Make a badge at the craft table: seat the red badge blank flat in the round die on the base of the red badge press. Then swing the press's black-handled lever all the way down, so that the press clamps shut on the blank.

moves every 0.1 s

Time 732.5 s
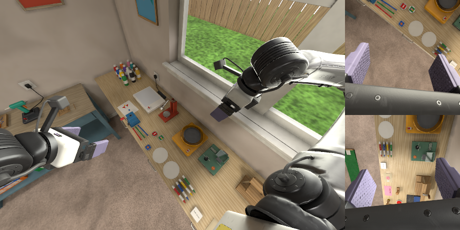C556 R544580311475596511563508577094e635551304 L439584285516584552592507462094e385574200

hold
B501500504
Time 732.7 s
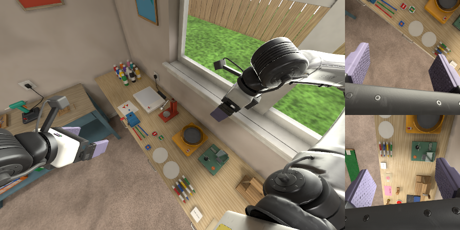C556 R544580311475596511563508577094e636551304 L439584285516584552592507462094e385574200

B504500515
B507500529
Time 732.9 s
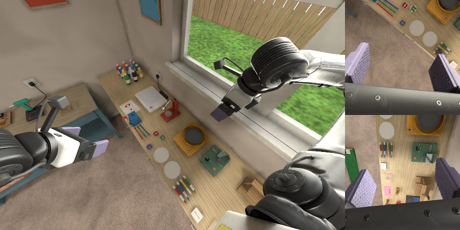C556 R544580311475596511563508577094e637551302 L439584285516584552592507462094e385574201

B511500542
B514499554
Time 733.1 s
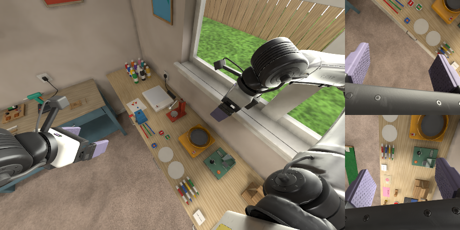C556 R544580311475596511563508577094e638550301 L439584285516584552592507462094e385574202

B516498563
B518498569
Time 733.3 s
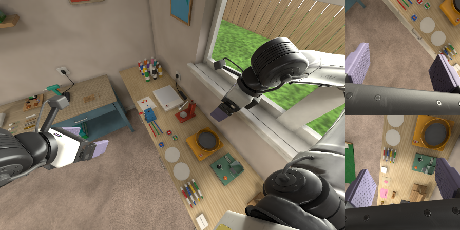C556 R544580311475596511563508577094e639550300 L439584285516584553592507462094e385574203

B518497572
B518496571
